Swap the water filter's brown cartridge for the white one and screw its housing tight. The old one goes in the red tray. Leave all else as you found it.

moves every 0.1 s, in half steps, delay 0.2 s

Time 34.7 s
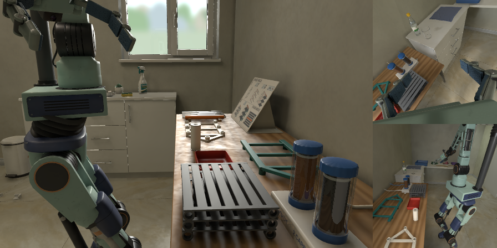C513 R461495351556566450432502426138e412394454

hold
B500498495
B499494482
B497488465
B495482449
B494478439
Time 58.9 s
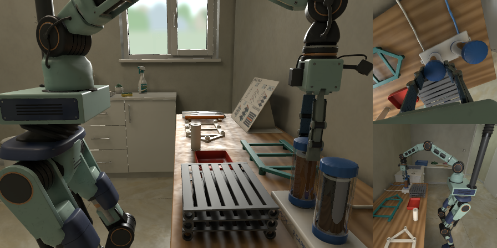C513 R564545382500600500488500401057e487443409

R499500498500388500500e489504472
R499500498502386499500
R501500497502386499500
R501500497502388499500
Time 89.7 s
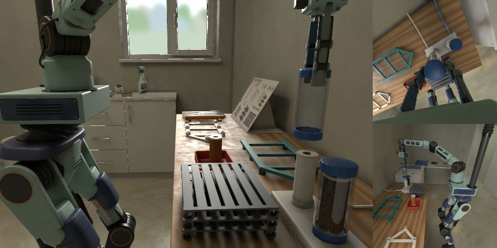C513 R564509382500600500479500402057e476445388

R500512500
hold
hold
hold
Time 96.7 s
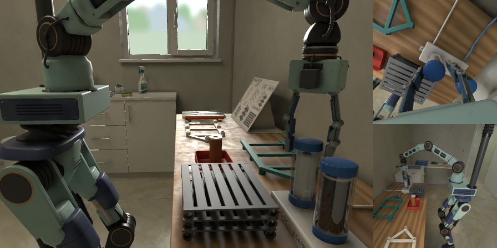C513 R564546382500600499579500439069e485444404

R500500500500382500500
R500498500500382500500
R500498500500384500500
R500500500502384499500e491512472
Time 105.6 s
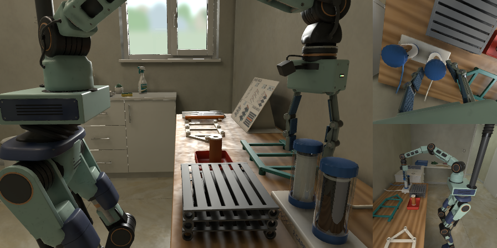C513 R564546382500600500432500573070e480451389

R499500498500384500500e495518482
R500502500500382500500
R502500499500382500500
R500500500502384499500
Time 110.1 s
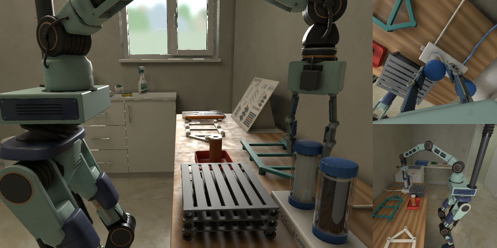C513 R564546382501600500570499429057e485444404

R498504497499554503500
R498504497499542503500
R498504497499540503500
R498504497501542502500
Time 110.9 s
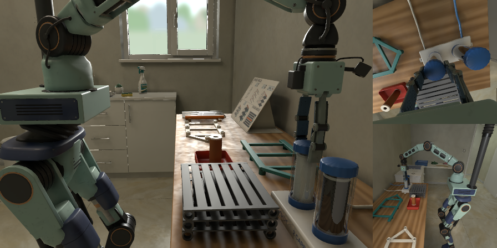C513 R564546382501600500496500400058e487444410

hold
hold
R499502498498518501500e509502521
R499504498498534501500e519508547
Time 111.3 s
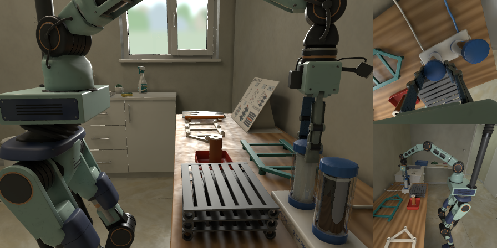C513 R564546382500600500481500402057e488444411

R502502499498526501500
R505502497e509506521
Re505502511
hold
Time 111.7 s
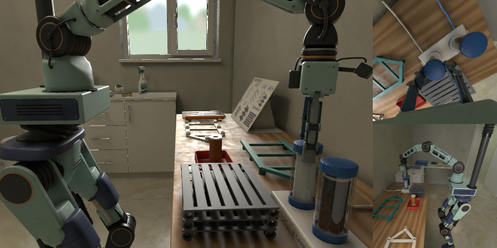C513 R564546382500600500468500405057e490445417

hold
R500500500500500500500
hold
hold
hold
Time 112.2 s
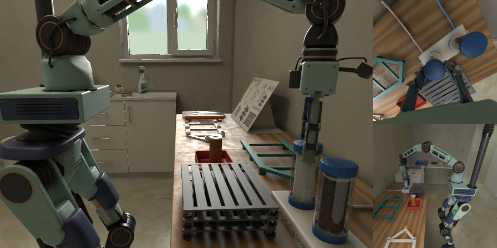C513 R564546382500600500468500405057e491445418

R502500499500500500519
hold
hold
R498502501
R498500501
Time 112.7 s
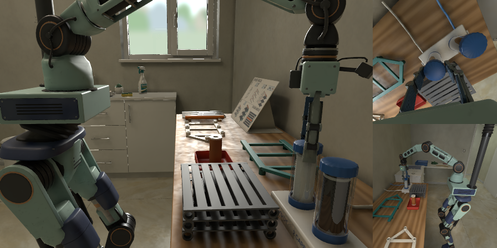C513 R564546382500600500468500405066e491445418

R500478500500504500500
R502450499499504498500
R502426499495494489500
R500416500491482479500
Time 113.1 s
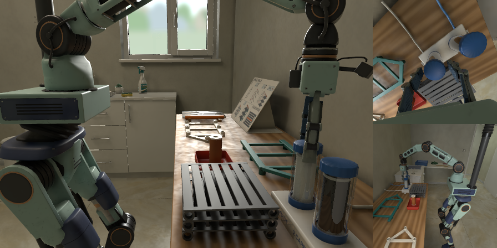C513 R564545382500600500467500406076e491444418

R489418505485470469500
R475432509479464461500
R459452515476464460500
R450468518475468466500
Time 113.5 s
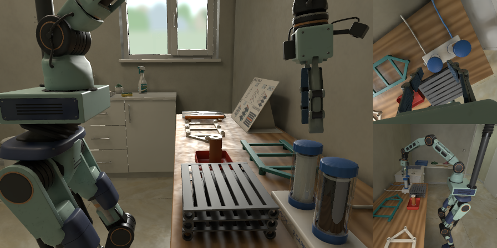C513 R564528382514599494478498403076e480427422

R453478519478474474500
R460480516484482482500
R474488508489490490500
hold
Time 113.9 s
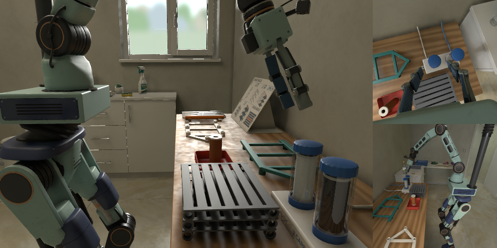C513 R554520386542589484499483402076e459408427

hold
hold
hold
hold
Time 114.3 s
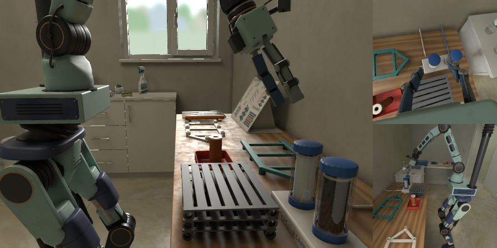C513 R551518387547586481503478403076e454405428

hold
hold
hold
hold
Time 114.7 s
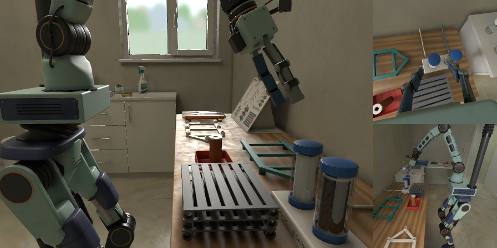C513 R551518387547586482503478403076e454405428

hold
hold
hold
hold
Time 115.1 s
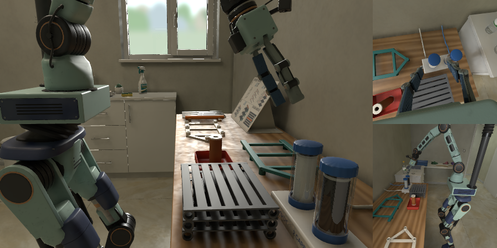C513 R551518387547586482503478403076e455405428

done
